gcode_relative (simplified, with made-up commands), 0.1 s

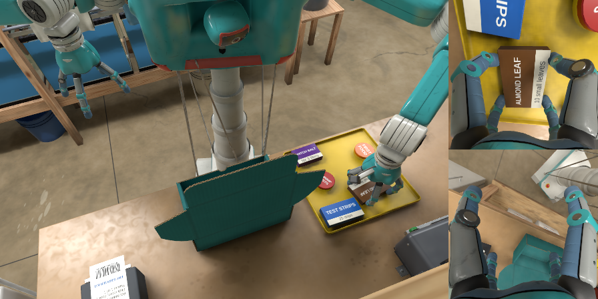R 297 -294 279, 0 0 -100, 0 100 0, 126, tips 0 -73 123, 72 0 123, 0 72 123, -72 0 123. L 443 370 20, 0 0 -100, -32 -95 0, 81, tips 0 48 123, 46 0 123, 0 -46 123, -47 0 123. Base. Camera 838 28 753, -59 -4 -80, 2 100 -7

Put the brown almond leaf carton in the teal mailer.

T2 G91 G1 X0.0 Y0.0 Z0.0 A0.0 B0.0 C0.0 S66.2
T2 M100 (middle) -1.0 0.8 0.0
